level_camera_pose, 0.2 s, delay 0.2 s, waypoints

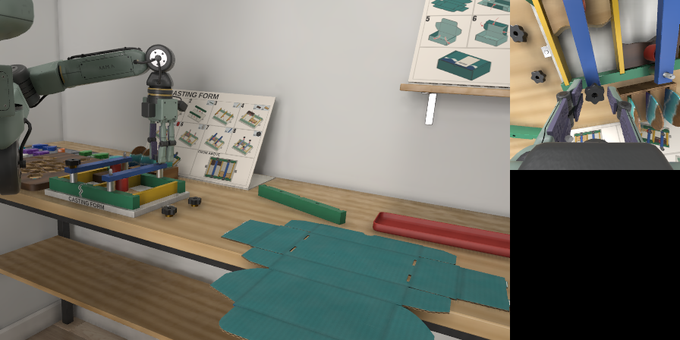R -242 215 1098, 0 100 0, -76 0 65, 42. Base. Camera 1173, 1 22 98, 100 -6 0
R439554525500600500424500565042 B500500500

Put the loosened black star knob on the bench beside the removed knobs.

R439554525500600499425500566002
